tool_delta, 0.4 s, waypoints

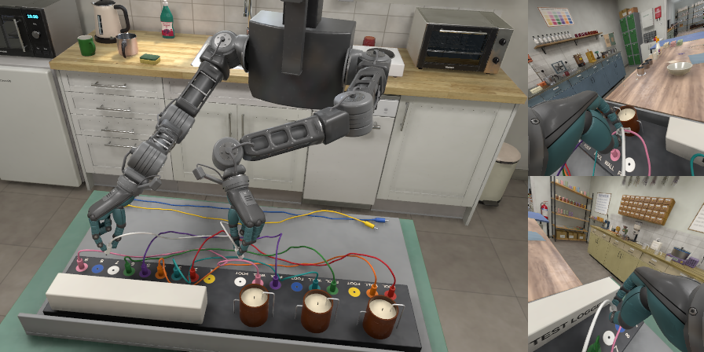R -349 745 729, 0 94 -35, -89 -16 -43, 1, tips 13 36 124, 18 58 125, 7 45 62, -10 43 56. L -34 723 707, -14 95 -29, -69 12 71, 0, tips 13 -37 123, 22 -57 125, 6 -45 62, -10 -43 56. Base. Camera 899, 2 59 81, 100 -3 0

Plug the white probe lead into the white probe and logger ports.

R474495531504524523499t505508498i499492497m500499501r500499501 L478510550496526482500t503492498i496509497m500500500r500501501 B500500500
